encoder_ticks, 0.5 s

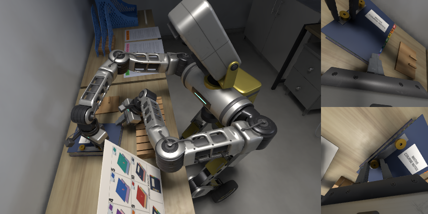R joints 105 19 -106 71 -73 85 17, 533 -101 55, 0 0 -100, 52 -86 0, 32. L joints 93 -9 -95 96 -135 80 -72, 423 -187 52, 67 -29 -69, -16 -96 25, 0. Torso joints 240. Base. Camera 470 391 728, -29 -61 -74, -88 47 -5
3246,2269,839,2853,1219,3010,2246,32,3101,1943,964,3143,512,2958,1234,0,240,0,0,2048

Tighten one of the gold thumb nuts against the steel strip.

3253,2266,823,2852,1231,3001,2316,0,3098,1944,962,3141,514,2955,1232,0,240,0,0,2048
